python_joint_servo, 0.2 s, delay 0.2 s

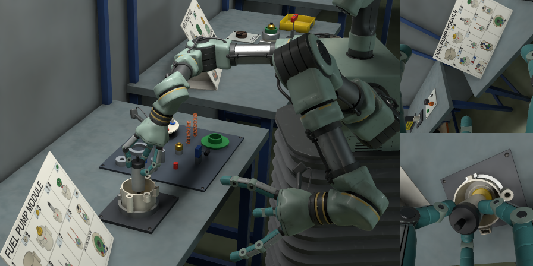R joints 84 22 -90 96 -148 99 35, 589 -64 138, 39 0 -92, -90 -19 -38, 33, tips 0 -24 145, 21 13 146, -21 14 146. L joints 135 26 108 117 40 133 35, 388 480 331, 82 -43 -37, -56 -72 -41, 142, tips 0 82 147, 71 -41 147, -71 -41 147. Torso joints 385. Base. Camera 575 1543 1062, -9 -89 -46, -100 9 2
right.servo_j([1.471, 0.384, -1.564, 1.681, -2.590, 1.734, 0.608])
right.gripper.move(0.033)
right.move_thumb(0.000, -0.024, 0.145)
right.move_index(0.021, 0.013, 0.146)
right.move_middle(-0.021, 0.014, 0.146)
left.servo_j([2.360, 0.451, 1.890, 2.044, 0.699, 2.315, 0.616])
left.gripper.move(0.142)
left.move_thumb(0.000, 0.082, 0.147)
left.move_index(0.071, -0.041, 0.147)
left.move_middle(-0.071, -0.041, 0.147)
torso.move(0.385)
base.move(0.000, 0.000, 0.000)

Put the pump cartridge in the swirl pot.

right.servo_j([1.462, 0.385, -1.566, 1.683, -2.597, 1.728, 0.612])
right.gripper.move(0.019)
right.move_thumb(0.000, -0.007, 0.138)
right.move_index(-0.005, 0.000, 0.131)
right.move_middle(0.008, 0.000, 0.129)
